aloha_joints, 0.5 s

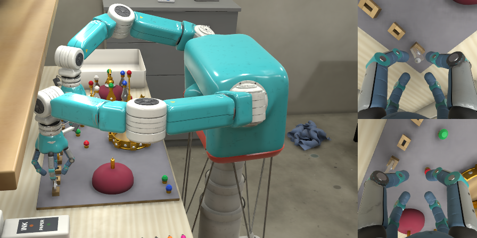R joints 110 26 -96 68 -65 78 70, 527 -32 116, -2 0 -100, -98 20 2, 39, tips 0 -26 123, 26 0 123, 0 26 123, -26 0 123. L joints 92 46 -81 70 -82 85 -139, 583 222 87, 0 1 -100, -100 3 0, 39, tips 0 26 123, 26 0 123, 0 -26 123, -26 0 123. Torso joints 320. Base. Camera 485 1355 819, -19 -87 -45, -98 19 5
[1.613, 0.807, -1.421, 1.221, -1.432, 1.483, -2.433, 0.31, 0.000, 0.026, 0.123, 0.026, 0.000, 0.123, 0.000, -0.026, 0.123, -0.026, 0.000, 0.123, 1.923, 0.452, -1.679, 1.180, -1.133, 1.365, 1.226, 0.31, 0.000, -0.026, 0.123, 0.026, 0.000, 0.123, 0.000, 0.026, 0.123, -0.026, 0.000, 0.123, 0.320, 0.000, 0.000, 0.000]

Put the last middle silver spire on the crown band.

[1.613, 0.807, -1.421, 1.221, -1.431, 1.483, -2.433, 0.31, 0.000, 0.027, 0.123, 0.026, 0.000, 0.123, 0.000, -0.026, 0.123, -0.027, 0.000, 0.122, 1.864, 0.177, -1.650, 0.635, -1.144, 1.472, 0.807, 0.30, 0.000, -0.026, 0.123, 0.026, 0.000, 0.123, 0.000, 0.026, 0.123, -0.026, 0.000, 0.123, 0.320, 0.000, 0.000, 0.000]
